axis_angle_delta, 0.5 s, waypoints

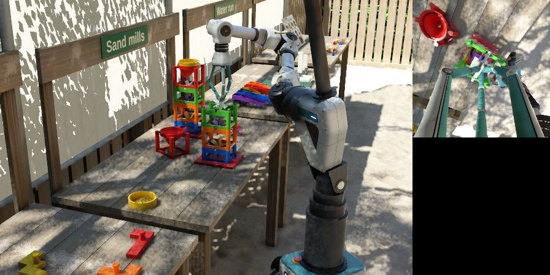R 238 -468 286, 0 0 -100, -69 73 0, 0, tips 0 -8 199, 4 3 199, -4 3 199. Base. Camera 1251 1479 903, -41 -85 -34, -90 44 0

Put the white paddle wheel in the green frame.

position: 0.3 0.1 -1.9; rotation: 0.71 -0.70 -0.04 0.8; gripper: 0.2; thumb: 0.0 0.8 -0.3; index: -1.0 -0.6 -0.5; middle: 1.0 -0.6 -0.4
base: 0.0 0.0 0.0
